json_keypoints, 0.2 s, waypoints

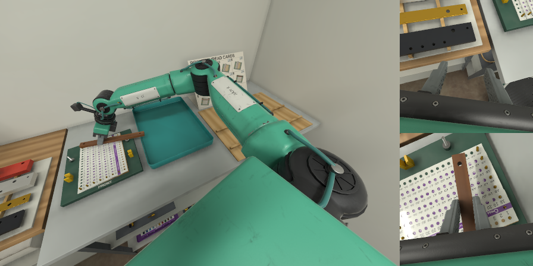R 699 46 888, 21 47 -86, 92 -40 0, 21. L 467 434 932, 50 -35 -79, -57 -82 0, 60. Base. Head -39 46. Camera 117 -49 1344, 53 -44 -72, -63 -77 0
{"right": {"points": [673.7, -10.8, 990.5, 679.7, 54.5, 887.9, 717.5, 38.0, 887.9]}, "left": {"points": [406.8, 475.8, 1027.0, 444.5, 400.8, 932.3, 490.1, 466.6, 932.2]}, "base": [0.0, 0.0, 0.000], "head": [-0.686, 0.809]}

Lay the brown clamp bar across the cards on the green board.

{"right": {"points": [700.5, 41.7, 988.8, 698.8, 106.5, 886.6, 730.1, 99.5, 886.6]}, "left": {"points": [406.7, 475.9, 1027.0, 444.4, 400.8, 932.4, 490.0, 466.6, 932.2]}}
